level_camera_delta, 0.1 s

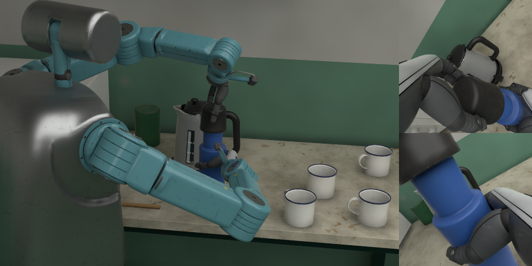R 34 812 1728, -75 34 57, 61 1 80, 62, tips 15 13 123, 21 99 126, 4 81 125. L 50 658 1716, -19 98 -1, 1 -1 -100, 65, tips 14 -6 125, 21 -87 125, 4 -85 125. Camera 952, 1 39 92, 100 -2 0

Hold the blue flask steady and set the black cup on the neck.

R500500500500500499481t502536491i499480502m500487497 L500501500500500500485t502462493i499528496m500512498
